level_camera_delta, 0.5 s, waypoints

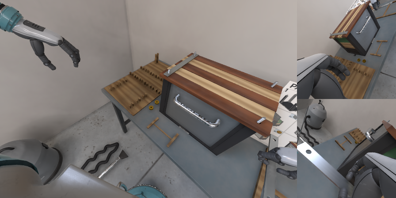R 406 424 73, 0 100 1, -77 0 64, 11, tips 17 29 107, 18 64 108, 6 45 64. L -307 218 358, 0 100 0, -94 0 -34, 60, tips 15 -10 124, 24 -84 125, 7 -84 125. Base. Head 20 49. Camera 558, 0 75 66, 100 0 0

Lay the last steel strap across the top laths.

R521362544499503500489t500511495i502490495m500500500 L500500500500500500501t500501500i500500500m500500500 B500500500 E499500
